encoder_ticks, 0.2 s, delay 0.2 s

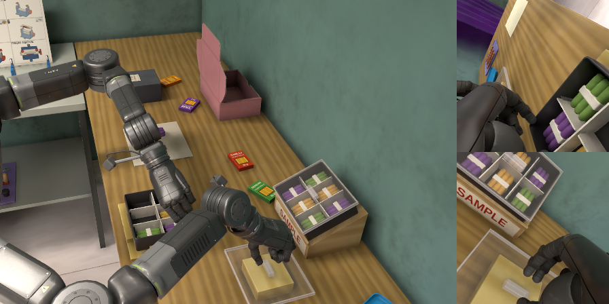R joints 95 51 -77 84 -115 66 -146, 652 -299 81, 4 0 -100, 100 4 4, 26, tips 15 26 125, 24 67 126, 7 67 125, -10 40 66, -22 39 60. L joints 105 16 -95 99 76 -45 -6, 499 -108 65, 38 -1 -92, -2 100 -2, 23, tips 15 -20 124, 15 -73 125, 7 -43 73, -10 -41 65, -22 -40 58. Torso joints 187. Base. Camera 332 -930 853, 26 77 -58, 95 -29 4
3125,2623,1170,3008,742,2796,387,26,15,26,125,24,67,126,7,67,125,-10,40,66,-22,39,60,3245,2235,963,3176,2916,1532,1985,23,15,-20,124,15,-73,125,7,-43,73,-10,-41,65,-22,-40,58,187,0,0,2048

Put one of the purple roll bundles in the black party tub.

3126,2623,1170,3008,743,2797,387,26,15,26,125,23,67,125,7,67,125,-10,40,66,-22,39,60,3274,2241,934,3213,2905,1480,2040,25,15,-20,124,15,-74,125,6,-44,74,-10,-41,65,-21,-39,60,187,0,0,2048
